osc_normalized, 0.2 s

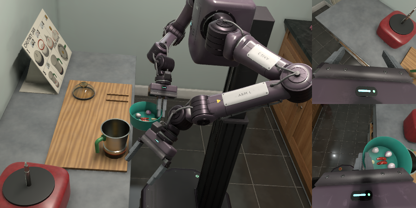R 231 173 208, 1 73 -69, 99 11 13, 7. L 313 527 264, 56 43 -71, 61 -80 0, 110. Base. Camera 364 1357 1148, -7 -80 -60, -99 1 10

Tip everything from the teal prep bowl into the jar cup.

[0.004, 0.070, 0.049, -0.014, 0.107, -0.111, 1.00, 0.000, -0.002, 0.001, 0.000, 0.000, 0.000, -1.00, 0.000, 0.000, 0.000]
